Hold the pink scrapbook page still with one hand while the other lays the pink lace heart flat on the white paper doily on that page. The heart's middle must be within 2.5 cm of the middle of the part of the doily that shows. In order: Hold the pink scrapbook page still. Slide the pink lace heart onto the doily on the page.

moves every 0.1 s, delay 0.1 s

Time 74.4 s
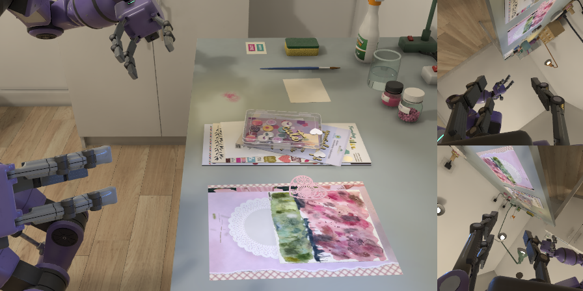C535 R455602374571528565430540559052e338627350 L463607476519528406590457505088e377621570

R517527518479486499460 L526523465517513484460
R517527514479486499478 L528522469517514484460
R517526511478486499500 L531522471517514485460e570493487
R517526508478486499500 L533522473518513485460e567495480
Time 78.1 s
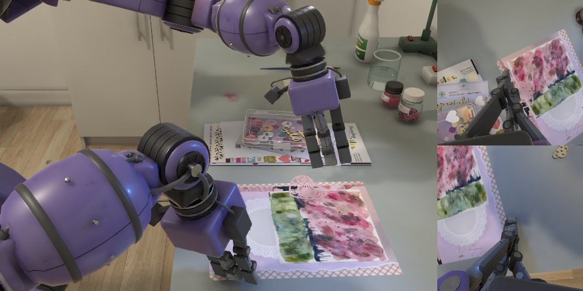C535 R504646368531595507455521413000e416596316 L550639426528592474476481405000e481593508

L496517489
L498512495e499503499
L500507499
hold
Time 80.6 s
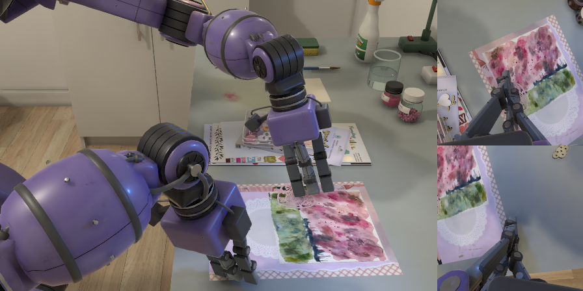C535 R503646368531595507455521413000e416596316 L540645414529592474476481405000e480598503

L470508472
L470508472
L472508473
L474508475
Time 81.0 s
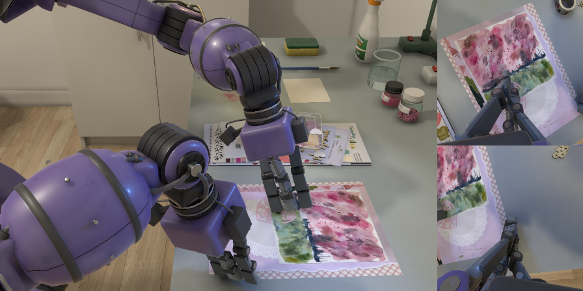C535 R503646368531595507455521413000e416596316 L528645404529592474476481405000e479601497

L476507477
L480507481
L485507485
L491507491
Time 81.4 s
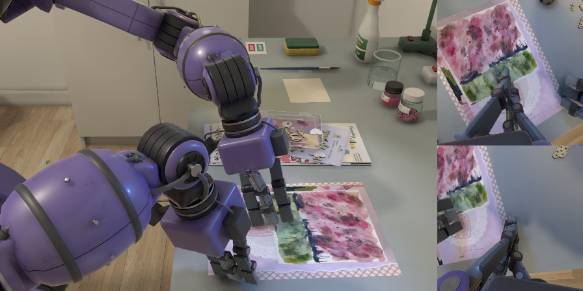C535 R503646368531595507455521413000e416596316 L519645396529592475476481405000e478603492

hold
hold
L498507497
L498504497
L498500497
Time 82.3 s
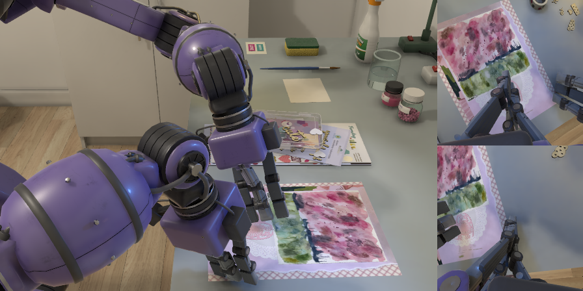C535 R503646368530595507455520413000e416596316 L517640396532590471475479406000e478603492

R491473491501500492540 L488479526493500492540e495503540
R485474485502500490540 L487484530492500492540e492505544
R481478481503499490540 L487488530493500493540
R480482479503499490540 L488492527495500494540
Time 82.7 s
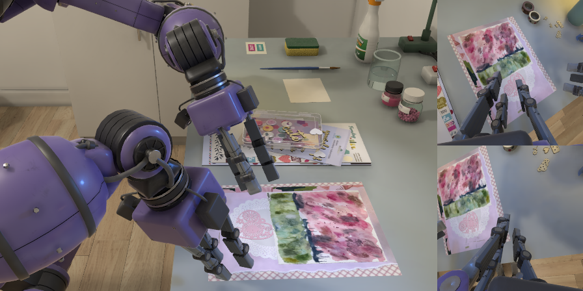C535 R498634363542590509458528414024e405589311 L512631408542582462472471408037e476604509

R482485480502500491540 L491495521496500496540
R486490483501501493540 L493497514498500498540
R492495489500501496540 L497498508499500499540
R497499495500500499540 L499500503500500499528
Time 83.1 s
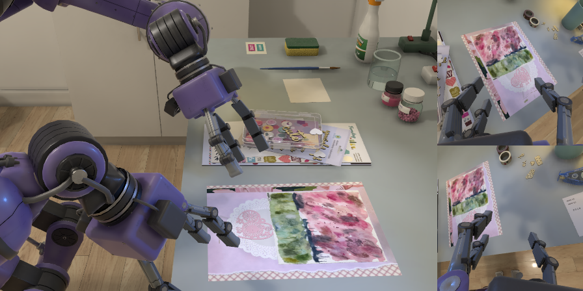C535 R491628355553584512462536414093e385592310 L508629416547577457470468410108e472607522

R499501499500500500525
R500501500
hold
L500501500
hold
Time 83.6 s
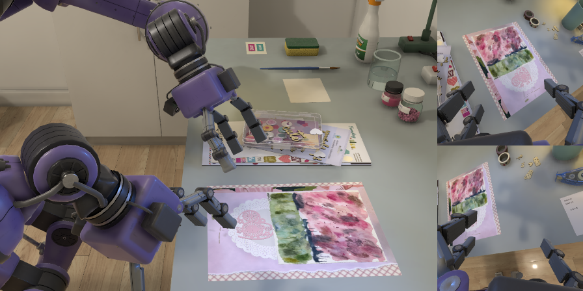C535 R490628354554584512463536414128e383594311 L508629416548577457470469410128e471607523

hold
hold
hold
hold
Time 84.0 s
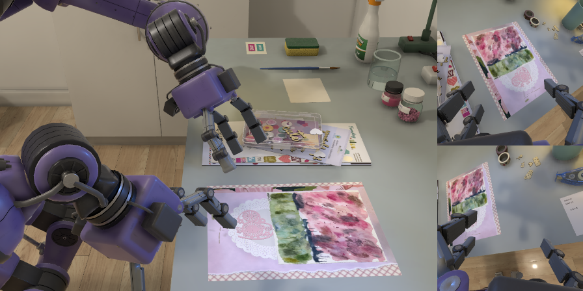C535 R490628354554584511463536414128e383593311 L508629416548577457470469410128e471607523

hold
hold
hold
hold
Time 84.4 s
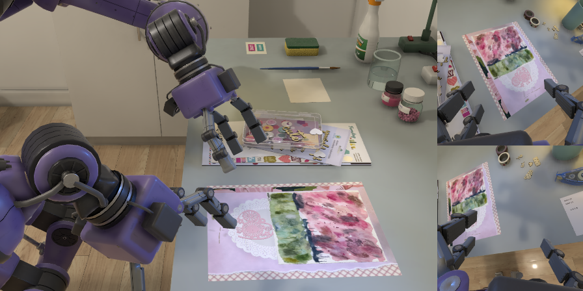C535 R490628354554584511463536414128e383593311 L508629416548577457470469410128e471607523

done
